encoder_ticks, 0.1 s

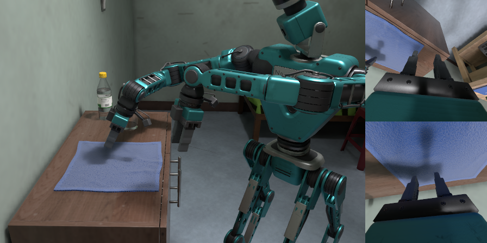R joints 48 63 -48 94 49 -85 69, 512 -450 69, 31 -30 -90, 71 71 1, 42. L joints 98 -9 -93 67 -90 80 -124, 472 -146 165, 18 -11 -98, 37 93 -4, 42. Torso joints 161. Camera 1084 447 619, -66 -63 -41, -70 72 3
2597,2764,1503,3123,2604,1078,2836,42,3162,1947,992,2815,1025,2963,633,42,161

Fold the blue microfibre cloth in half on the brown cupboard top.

2659,2671,1472,3023,2534,1092,2797,42,3120,1915,964,2766,972,2880,551,40,161
